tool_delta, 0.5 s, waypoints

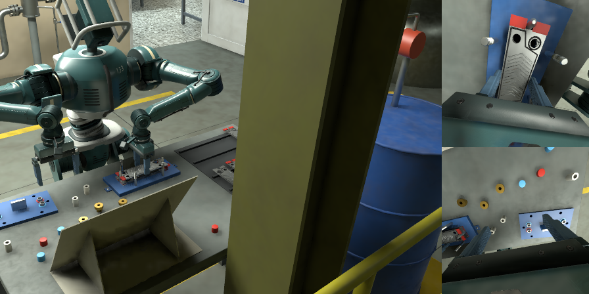R -471 871 1270, 1 100 0, -77 0 -63, 110. L -245 996 1534, 0 100 0, -64 0 77, 58. Base. Camera 1041, 3 50 87, 100 -6 0

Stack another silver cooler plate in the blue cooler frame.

R500500500 L500500509500500500495 B500500500
